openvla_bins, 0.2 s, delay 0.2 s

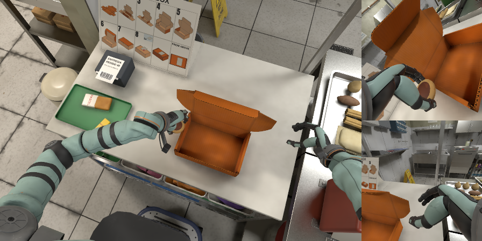R 336 43 783, -62 0 79, 50 -77 40, 40, tips 13 13 104, 18 65 106, 3 65 106. L -9 18 917, 6 35 94, -71 67 -20, 49, tips 13 -6 104, 18 -67 105, 3 -69 105. Base. Camera 978, -2 -38 -93

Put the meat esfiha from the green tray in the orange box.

128 128 128 128 128 128 125 128 128 128 128 128 128 128 128 128 140 140 146 128 127 124 109 128 128 128 128 128 128 128 128 128 128 128 128
